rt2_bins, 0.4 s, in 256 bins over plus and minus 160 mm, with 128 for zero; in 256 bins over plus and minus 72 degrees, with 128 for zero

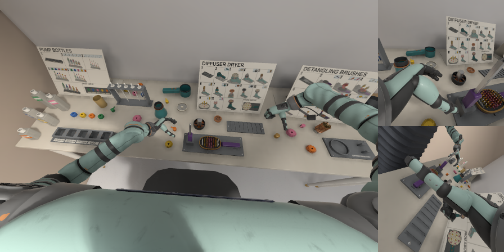R 457 -380 142, 0 0 -100, 3 100 0, 0, tips 104 16 35, 16 28 63, 4 29 62. L 379 102 129, -4 -76 -64, -99 -6 13, 72, tips 12 3 104, 18 -82 105, 3 -82 106. Base. Camera 74 4 695, 50 3 -87, 7 -100 0

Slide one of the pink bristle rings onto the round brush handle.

0 128 128 128 128 128 128 253 128 128 128 128 128 128 128 128 128 151 195 111 140 126 132 27 128 128 128 128 128 128 128 128 128 128 128 128
